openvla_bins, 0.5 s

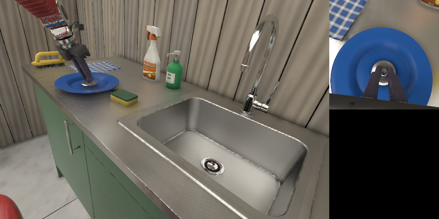R -344 -141 810, 11 65 75, 87 31 -39, 19. Camera 1243, 10 -88 -47

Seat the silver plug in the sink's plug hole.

146 101 105 128 128 128 0
